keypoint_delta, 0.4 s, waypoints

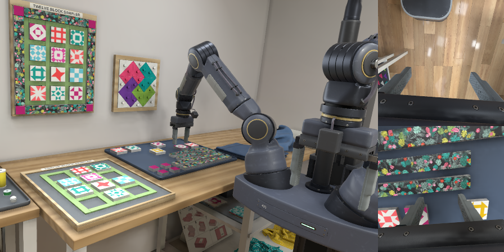R -8 352 1381, 0 100 -1, -72 0 -70, 63. L 267 192 499, 0 100 0, 70 0 -71, 110. Base. Camera 421, 2 19 98, 100 -9 0

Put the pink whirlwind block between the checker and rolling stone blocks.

R539510595500500501499500503 L500500500500500500500500500 B500500500
